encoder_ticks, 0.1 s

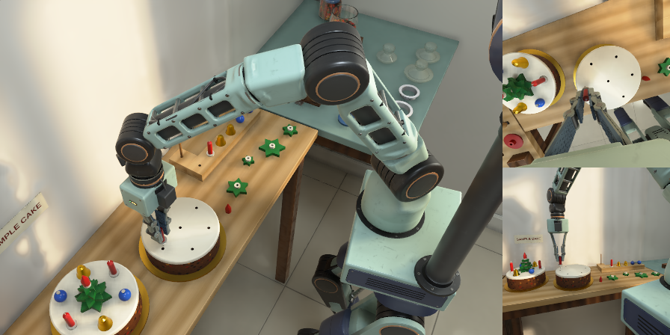R joints -41 29 -22 97 13 56 28, 491 209 135, 0 0 -100, -23 -97 0, 12. Torso joints 390. Camera 130 708 1018, 20 -63 -75, -95 -31 1
1586,2381,1803,3152,2192,2683,2362,12,390

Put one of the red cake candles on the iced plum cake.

1587,2382,1804,3153,2193,2681,2361,10,389
